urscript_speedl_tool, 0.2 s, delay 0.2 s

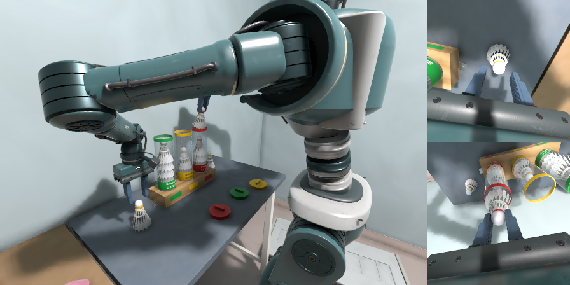R -53 107 879, -24 96 17, -58 0 -81, 24. L -251 349 558, -1 100 -1, -60 -1 -80, 44. Base. Camera 461, 0 29 96, 100 0 0

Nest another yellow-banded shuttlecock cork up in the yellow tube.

speedl(in_tool([0.012, -0.002, 0.041, -0.02, 0.04, 0.01]), a=5) # right
rq_move(208) # right
speedl(in_tool([0.000, 0.001, 0.037, 0.00, 0.00, 0.00]), a=5) # left
rq_move(206) # left
set_base([0.000, 0.000, 0.00])
